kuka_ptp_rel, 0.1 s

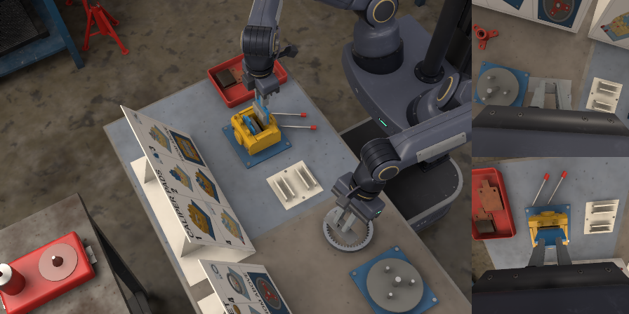R joints 7 54 68 69 120 -102 -129, 521 -63 189, -1 0 -100, -1 100 0, 19. L joints 38 19 40 92 137 -56 25, 528 334 166, 35 7 -93, 18 -98 0, 17. Torso joints 444. Base. Camera 915 702 1367, -18 -47 -86, -88 47 -7

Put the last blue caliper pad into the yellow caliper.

R: PTP_REL {A1 0.10, A2 -0.03, A3 0.02, A4 -0.01, A5 -0.01, A6 -0.01, A7 -0.10}
R: GRIP(0.5)
L: GRIP(0.4)
